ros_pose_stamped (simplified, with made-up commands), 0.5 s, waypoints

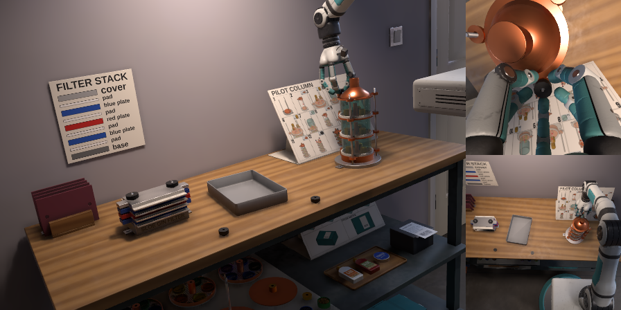R 616 18 255, -18 0 -98, 95 25 -17, 34, tips 0 -25 146, 23 -7 146, 15 20 147, -15 21 146, -24 -8 147. Base. Camera -537 1117 515, 84 -46 -28, -51 -85 -12
pose: {position: {x: 0.6161, y: 0.0180, z: 0.2551}, orientation: {x: -0.610, y: -0.787, z: 0.057, w: 0.070}}
gripper: {position: 0.0344}
thumb: {thumb_x: 0.0000, thumb_y: -0.0248, thumb_z: 0.1459}
index: {index_x: 0.0233, index_y: -0.0073, index_z: 0.1459}
middle: {middle_x: 0.0147, middle_y: 0.0203, middle_z: 0.1466}
ring: {ring_x: -0.0149, ring_y: 0.0210, ring_z: 0.1464}
little: {little_x: -0.0238, little_y: -0.0077, little_z: 0.1468}
base: {forward: 0.0000, left: 0.0000, turn_left: 0.000}

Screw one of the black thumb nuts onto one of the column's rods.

pose: {position: {x: 0.6161, y: 0.0180, z: 0.2549}, orientation: {x: -0.602, y: -0.793, z: 0.056, w: 0.068}}
gripper: {position: 0.0254}
thumb: {thumb_x: 0.0000, thumb_y: -0.0203, thumb_z: 0.1468}
index: {index_x: 0.0199, index_y: -0.0063, index_z: 0.1465}
middle: {middle_x: 0.0116, middle_y: 0.0162, middle_z: 0.1467}
ring: {ring_x: -0.0123, ring_y: 0.0168, ring_z: 0.1464}
little: {little_x: -0.0185, little_y: -0.0056, little_z: 0.1468}
base: {forward: 0.0000, left: 0.0001, turn_left: 0.000}
